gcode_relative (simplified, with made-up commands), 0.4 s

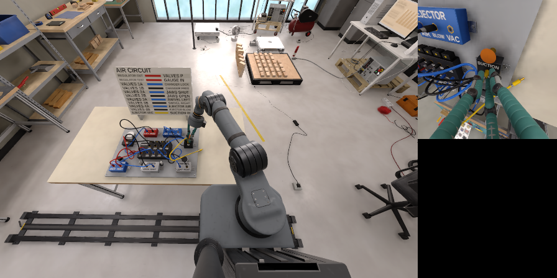R 552 308 62, -34 34 -88, 64 -60 -48, 16. Base. Head 0 57. Camera 7 167 911, 54 0 -84, 0 -100 0

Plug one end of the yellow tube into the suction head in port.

G91 G1 X0.0 Y0.1 Z3.9 A0.0 B0.0 C0.0 S0.0
